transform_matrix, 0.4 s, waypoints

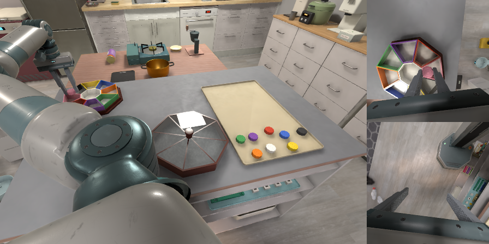R 437 -393 295, 0 0 -100, 0 100 0, 128. L -63 921 88, 1 -2 -100, -100 10 -1, 35. Base. Head 62 44. Camera 89 74 538, 34 63 -70, 88 -47 0
right matrix: -1.000 0.000 -0.001 0.437 0.000 1.000 0.001 -0.393 0.001 0.001 -1.000 0.295; gripper: 0.128
left matrix: -0.097 -0.995 0.006 -0.063 -0.995 0.097 -0.015 0.921 0.015 -0.007 -1.000 0.088; gripper: 0.035
base: 0.000 0.000 0.000
head: 1.083 0.770

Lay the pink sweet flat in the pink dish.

right matrix: -1.000 0.000 -0.003 0.437 0.000 1.000 0.001 -0.393 0.003 0.001 -1.000 0.295
left matrix: -0.097 -0.995 0.001 -0.080 -0.995 0.097 -0.005 0.938 0.004 -0.002 -1.000 0.065; gripper: 0.033
